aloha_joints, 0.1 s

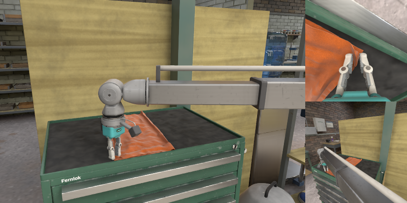R joints -55 278 280 0 -90 37, 650 848 974, 1 0 -100, -31 95 0, 12. Torso joints 668. Camera 56 1113 1306, 80 -55 -25, -56 -83 0
[-0.956, 0.278, 0.280, -0.008, -1.568, 0.641, 0.17, 0.668]

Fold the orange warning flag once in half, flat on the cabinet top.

[-0.960, 0.280, 0.282, -0.008, -1.568, 0.645, 0.33, 0.667]
